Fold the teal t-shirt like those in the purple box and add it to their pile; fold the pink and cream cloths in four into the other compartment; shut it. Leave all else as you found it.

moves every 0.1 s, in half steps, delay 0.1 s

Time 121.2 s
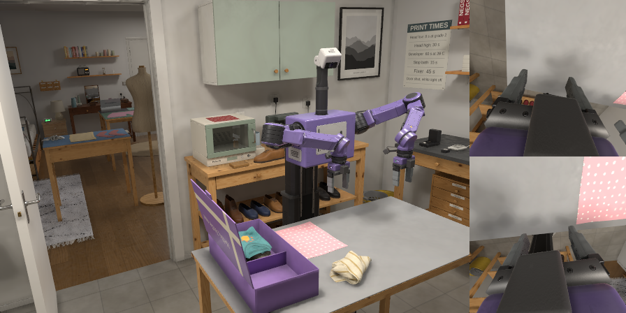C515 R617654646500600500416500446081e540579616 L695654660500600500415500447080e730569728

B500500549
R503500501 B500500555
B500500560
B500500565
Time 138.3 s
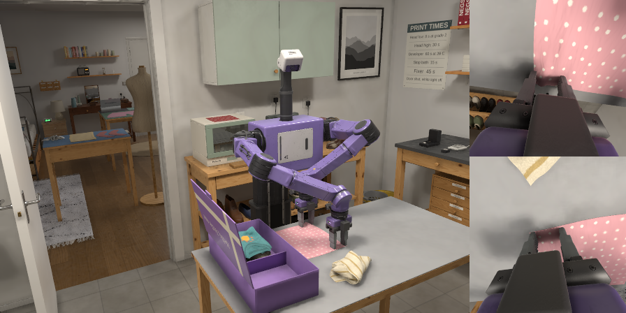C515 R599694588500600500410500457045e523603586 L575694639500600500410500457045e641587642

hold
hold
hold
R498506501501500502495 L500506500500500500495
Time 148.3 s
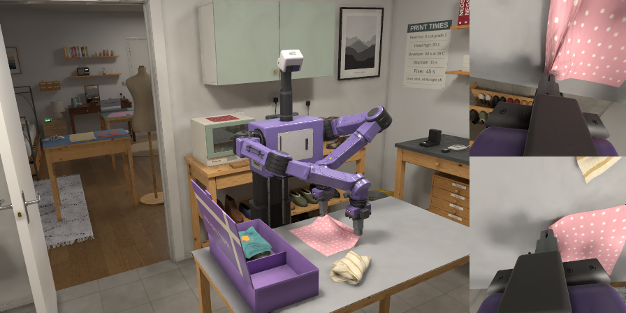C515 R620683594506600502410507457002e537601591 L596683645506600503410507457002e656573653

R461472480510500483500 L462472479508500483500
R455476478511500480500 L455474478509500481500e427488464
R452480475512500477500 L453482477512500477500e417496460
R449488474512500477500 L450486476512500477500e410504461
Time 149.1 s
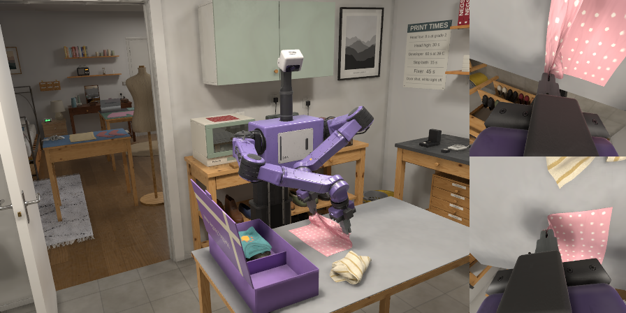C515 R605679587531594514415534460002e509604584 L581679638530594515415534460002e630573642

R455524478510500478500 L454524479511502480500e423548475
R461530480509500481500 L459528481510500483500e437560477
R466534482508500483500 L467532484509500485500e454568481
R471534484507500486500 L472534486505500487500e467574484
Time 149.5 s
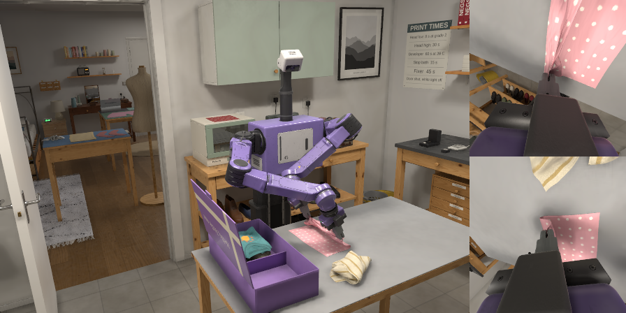C515 R598683584540589519419545461002e498609585 L575683635540590519419544462002e619581639

R477534488506500489500 L477534488504500489500e477570488
R481534491505500491500 L481534491503500492500e485570491
R486534493 L487532495503500492500e487560495
R489530494503500497500 L489530496
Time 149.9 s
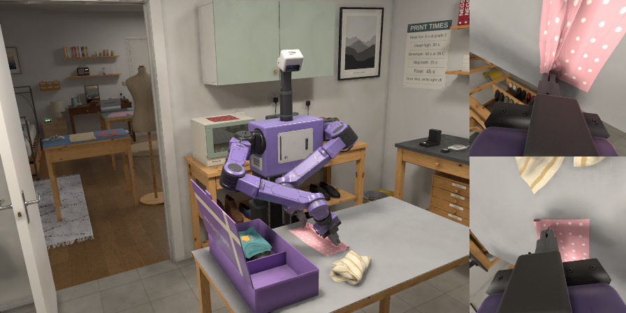C515 R595689582544587521421549462002e493613587 L572688634544587521421549463002e615592637

R494522496 L495522498
hold
hold
hold
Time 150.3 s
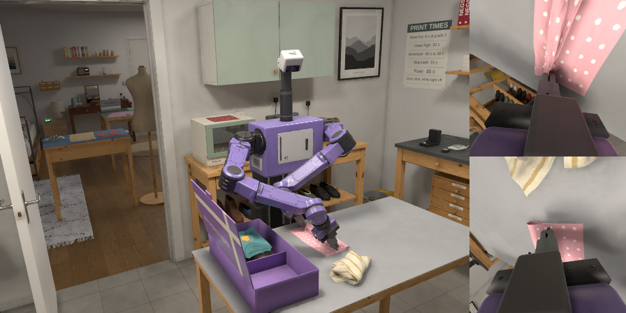C515 R595691582545587522422550463002e493615587 L571690633545587521422550463002e614596637

hold
hold
hold
R501500502
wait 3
R508498503501500497500 L505498502501500497500e506508499
R513496505500500496500 L510496502503500497500e511510500
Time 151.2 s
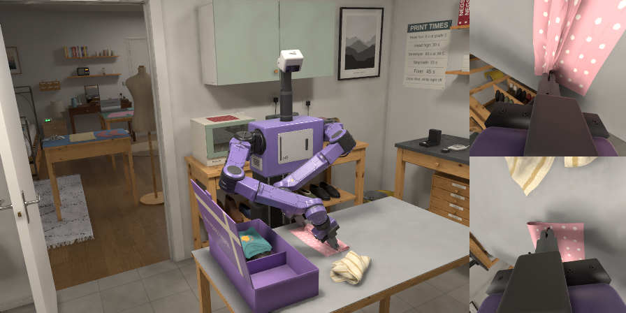C515 R595690582545586522422550463002e493615587 L571690634545587521422550463002e614596637

R518494507502500495500 L514494502502500495500e513512499
R520494506502500495500 L517494503504500494500e513510501
R520494506504500494500 L518494505504500494500e513508501
R520492506504500494500 L518494505504500494500e513508501
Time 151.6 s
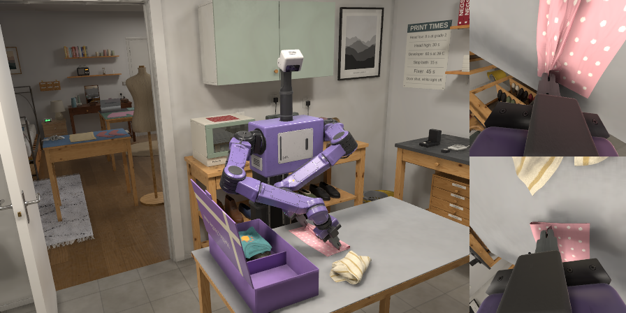C515 R598690583548585523423553464002e494615587 L574689634548585523423553464002e616597637

R520492506504500494500 L517494503504500494500e513510501
R520492506502500495500 L515494504502500495500e513510501
R516496506 L512496503e513510501
R509498505501500497500 L507496501501500497500
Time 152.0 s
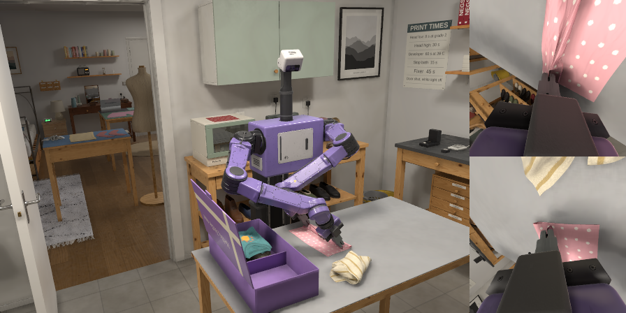C515 R601689584550583524425555464002e496616587 L576689635550583524425555464002e619599637

hold
hold
L500500500
R500500500
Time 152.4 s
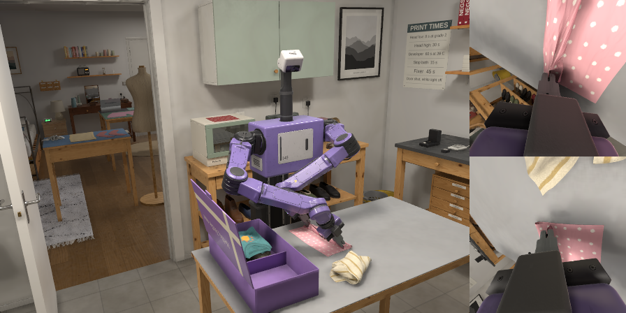C515 R601689584550583524425556464002e496616587 L576688635550583524425556465002e619599637

hold
hold
hold
L501500502
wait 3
R500498500498500501512 L500498500498500501512
R497496499497500503526 L497496499497500503526
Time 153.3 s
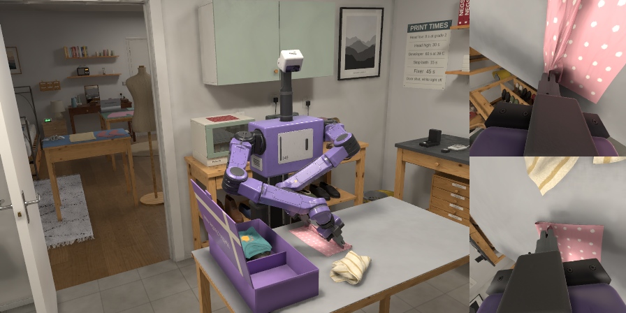C515 R601689584550583524425556464025e496616587 L577688635550583524425556464025e619599637

R497494499498500505500 L497496499498500505500
R497494499496500506500 L497496499496500506500
R494498496495500509500 L492498497495500509500
R489500494494500511500 L489500494494500511500
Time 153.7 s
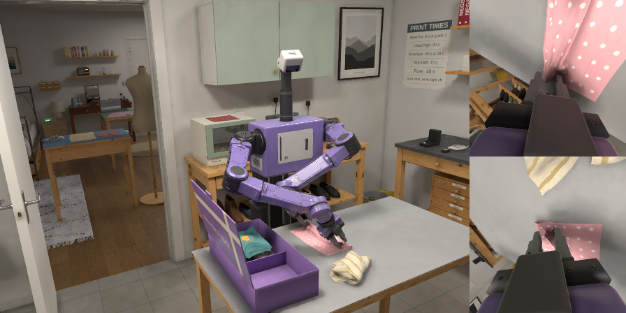C515 R601688584547585522423552463028e496615587 L576688634547585522423552463028e621599637

R480502489493500514500 L481502491493500514500
R475502487492500517500 L473502488492500517500
R469502485492502517500 L467502484492500517500e507514501
R466502482492500517500e495484498 L463502481492500517500e507518501
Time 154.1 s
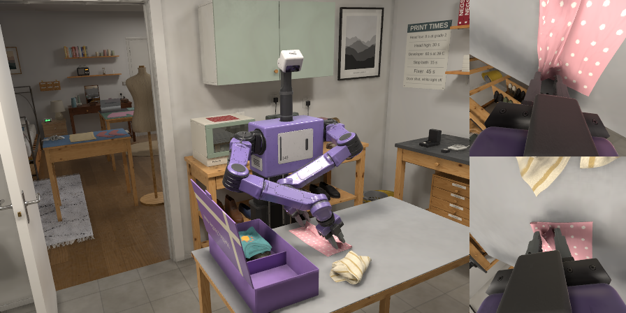C515 R597688582541589519419545461028e497612586 L572688633541589519419545462028e622599637

R463504481492500517500 L462504479492500517500
R463504481492500517500 L461504480492500517500
R465502480492500517500 L463502481492500517500
R467502484492500517500 L467502484492500517500
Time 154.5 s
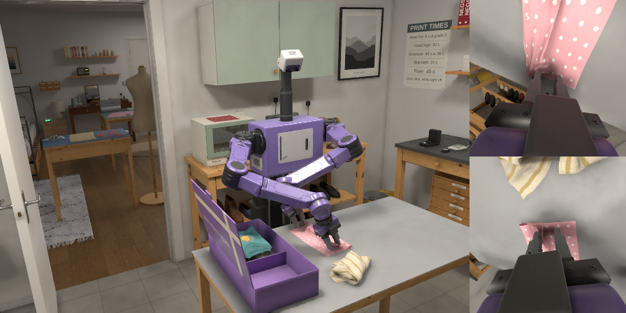C515 R591689579532593515416536460028e496609586 L566689630532593516416536460028e623602637

R473502488492500517500 L473502488492500517500
R478498490491498515504 L478500490492500517504
R486486493491492515500 L489486494491500515500e530502504
R491468495491484515504 L497470499491500515504
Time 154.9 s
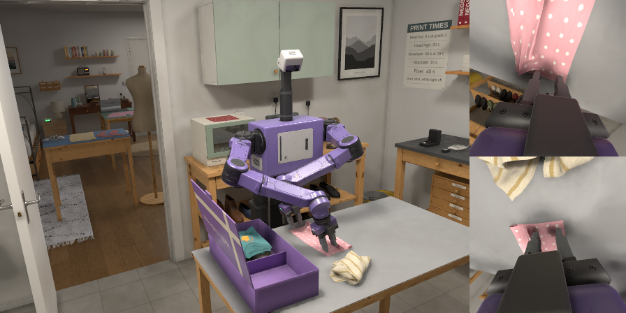C515 R587688578523597511414526457036e497607585 L562688628523597511413526459036e625603638

R495444498491480515500e509468496 L507448501493500514500
R495426498492476512504e509462496 L511430506493500514504
R496422500492476512500e507458497 L517424508493500514500
R497430497492474512500e512460497 L518426512492502512505
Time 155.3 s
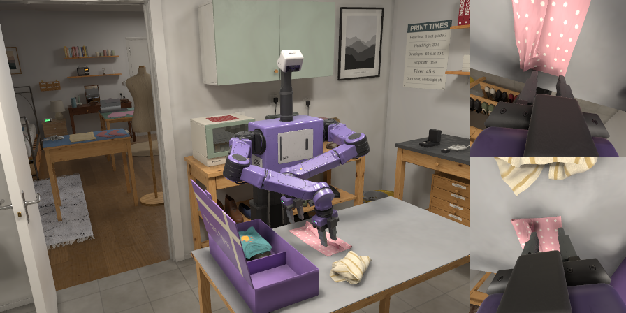C515 R586679577516598510417519447040e498601584 L564679629516598508411518458040e633598639

R497448499493468510500e514474498 L523440512493508510500
R499466498494462507505e513488499 L527452512494516507504
R498478501495458504500 L531462510495522504500
R498484501495458502503 L533468510497524503505
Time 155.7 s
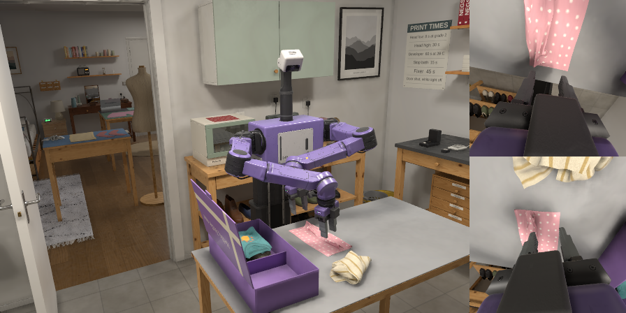C515 R586672577510599509428513432045e500598584 L568671630511599503408512463049e641593641

R499486503494456501500 L537470510497526503500e546492521
R500488504494456501500 L542472512495526504504e558496527
R502490504496456502500 L547474512495526504500e557498529
R502490504496456502505 L550474513495526504505e558496533
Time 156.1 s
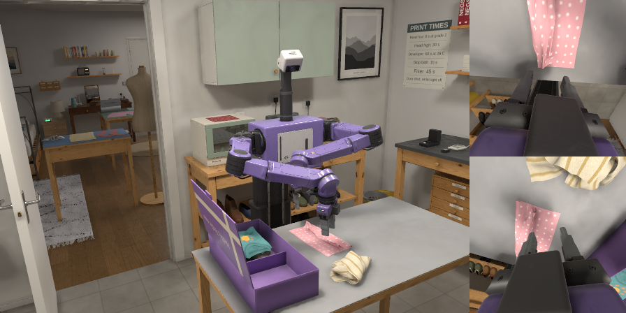C515 R586670578507599508449510414053e501598584 L575665632509600499403508478063e650592645

R502490504496456502500 L554476513495526504500e561496539
R500490504494456501503 L558476512495526504504e563500544
R501492506494456501500 L560478513495526504500e568502551
R501492506494458501503 L565480513495526502505e571506556
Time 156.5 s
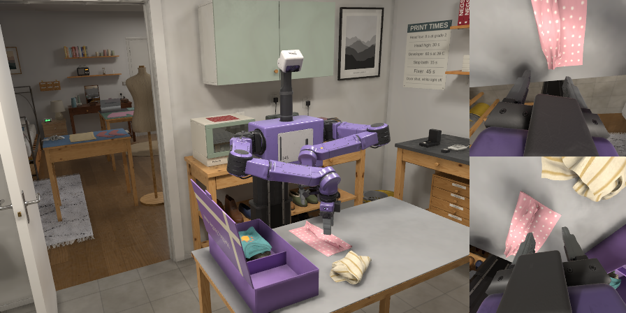C515 R586668578505600506471507405059e501598584 L584662633506600495400505492072e660591651

R501494508495458502500 L570482515495526502500e572508564
R503494507496458502500 L574484513495526502504e577510575
R503496507496456502500 L576484514495526504500e575512585
R501496508496456502505 L581486514495526504505e573514595
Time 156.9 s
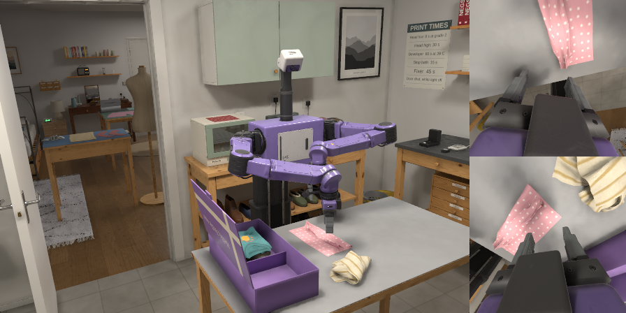C515 R586668579503600505491505401059e502598584 L594659635503600492400503505076e672593662

R502494510495456502500 L583486515495526504500e570516604
R502496510495456502503 L587488518495526502504e566518613
R503496512494456501500 L591492519495526502500e559518623
R505498511496456500503 L593494518495526502505e551516629
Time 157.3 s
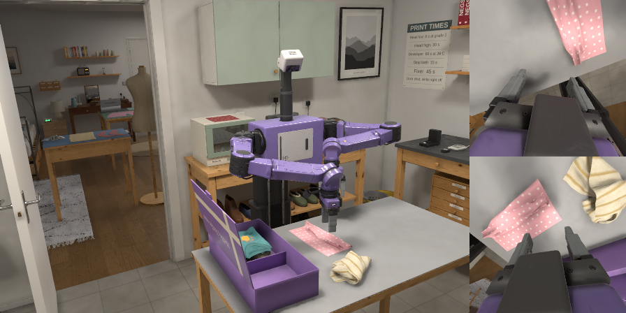C515 R587667581501600503515502401067e504599584 L608657637499599489402501519085e684596679

R505498511496456500500 L598496518497526503500e541514637
R505500511496458502500 L595496517497524503500e528514632
R503500507496470502500 L572498514498518501500
hold
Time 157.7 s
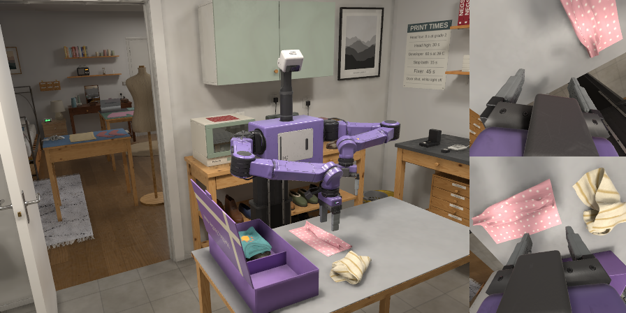C515 R588667582500600500537500407070e505600584 L622657640495599487405499532090e690598700

hold
hold
L499500498500500500500
L500500500
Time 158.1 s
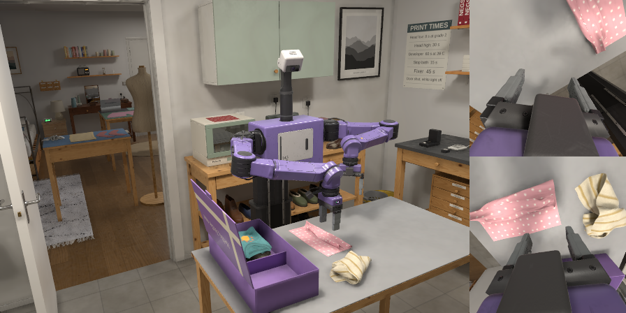C515 R588667582500600500540500408070e505600584 L624657640495599487406500534090e690598702

hold
hold
R506516532500498500506
R512534561500498500512
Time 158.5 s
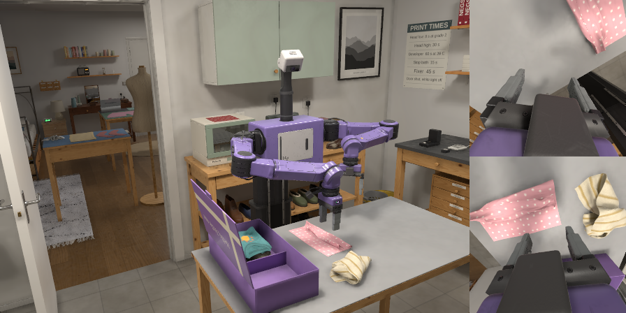C515 R588668584500600500540500408082e505600584 L624657640495599487406500534090e690598702

R516548585e525526502
R519552588500498500506e532528503
R515552583e530530504
R514552575500496500506
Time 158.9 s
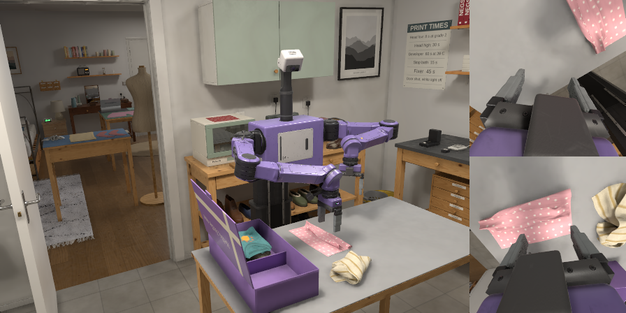C515 R591675596500600500541500409088e510603584 L624657640495599487406500534090e690598702

R507548560
R502548549500496500500
R497546538
R496546530
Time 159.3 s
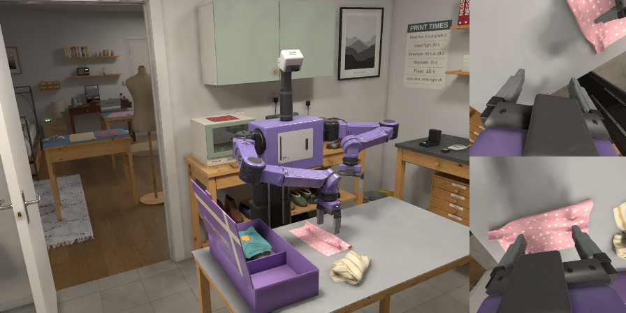C515 R592683605500600499543500410094e513607585 L624657640495599487406500534090e690598702

R493548525e502532505
R496546519
R496538515
R496528511
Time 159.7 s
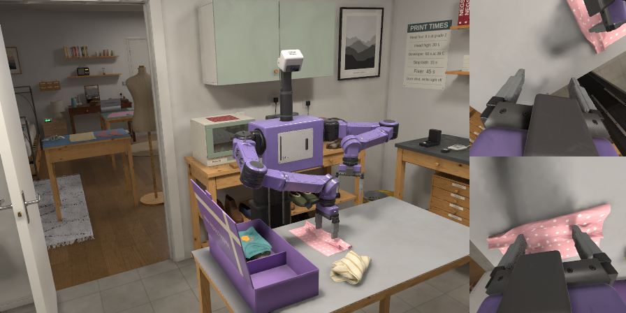C515 R591690608500600500543500410094e514611586 L624657640495599487406500534090e690598702

R495518504
R494510501
R491504495
R489500494
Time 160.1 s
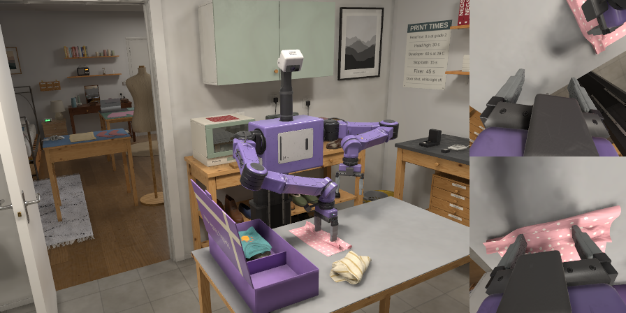C515 R590692609500600500543500410094e514613586 L624657640495599487406500534090e690598702

R483500492
R481500491
R477500488
R475500487
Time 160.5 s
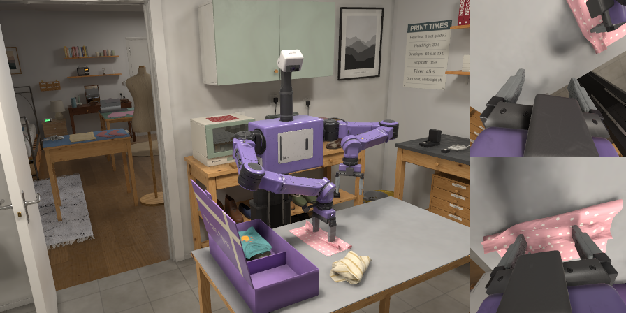C515 R587692607500600500543500410094e511612585 L624657640495599487406500534090e690598702

R472500486e464502498
R469500485
R467500484
R466500482
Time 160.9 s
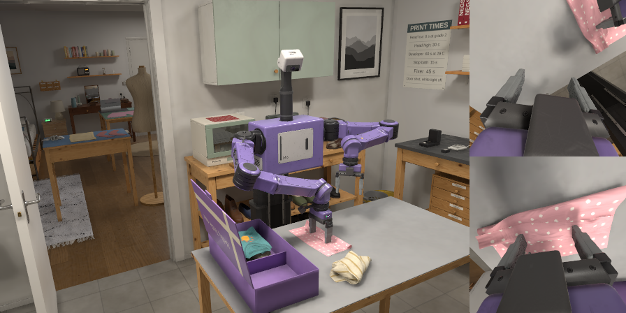C515 R582692605500600500543500410094e506612585 L624657640495599487406500534090e690598702

R466500482
R467500484
R466500482
R467500484
